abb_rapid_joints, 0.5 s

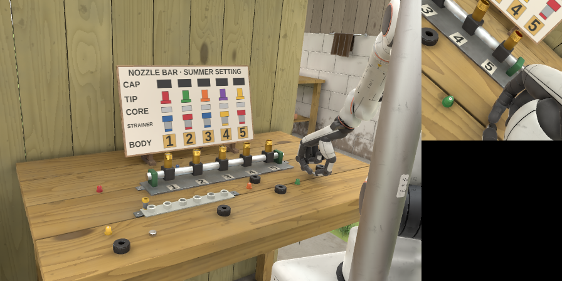R joints 29 14 115 33 44 -95, 570 -161 14, -6 -3 -100, 92 38 -6, 2, tips 24 49 155, 26 81 157, 9 62 95, -14 58 84, -30 58 76. Torso joints 426. Base. Camera -432 534 467, 91 -29 -29, -29 -96 5
MoveAbsJ [28.8,13.8,114.9,33.1,43.6,-95.3], vmax, fine, tool0;
g_MoveTo 1.6;
Set_thumb [24.5,48.8,155.0];
Set_index [26.0,81.5,157.4];
Set_middle [9.1,62.0,94.8];
Set_ring [-13.6,57.7,84.4];
Set_little [-30.1,57.8,76.2];
Set_torso [426.1];
Set_base [0.0,0.0,0.0];

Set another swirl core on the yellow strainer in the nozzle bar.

MoveAbsJ [20.6,10.0,109.7,23.2,47.0,-79.2], vmax, fine, tool0;
g_MoveTo 0.0;
Set_thumb [25.1,54.4,152.7];
Set_index [26.7,76.3,155.1];
Set_middle [9.1,63.0,89.2];
Set_ring [-14.2,60.0,80.1];
Set_little [-30.6,59.5,72.3];
Set_base [0.0,-0.1,0.0];
